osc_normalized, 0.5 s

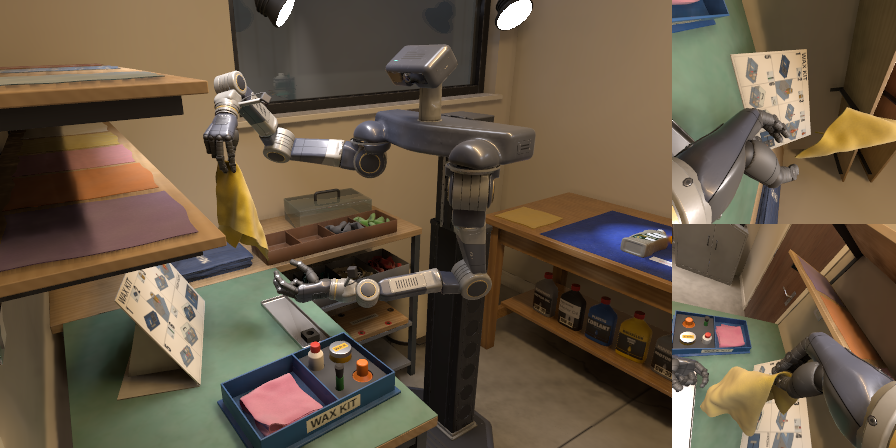R 559 -175 1289, 6 8 -99, 59 80 10, 0, tips 14 39 125, 26 49 125, 4 50 126, -10 43 56, -22 42 51. L 453 -104 994, 29 -87 41, -93 -15 34, 44, tips 15 -18 124, 24 -76 126, 7 -77 125, -10 -40 66, -21 -39 59. Base. Camera 955 988 1576, -49 -80 -35, -85 53 -3

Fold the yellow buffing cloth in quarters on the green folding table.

[0.006, 0.019, 0.038, -0.003, -0.009, 0.110, 1.00, 0.000, 0.000, 0.000, 0.000, 0.000, 0.000, 0.000, 0.000, 0.000, 0.000, 0.000, 0.000, 0.000, 0.000, 0.000, -0.002, -0.052, -0.014, -0.211, 0.070, 0.089, 0.09, 0.000, 0.000, 0.000, 0.000, 0.000, 0.000, 0.000, 0.000, 0.000, 0.000, 0.000, 0.000, 0.000, 0.000, 0.000, 0.000, 0.000, 0.000]
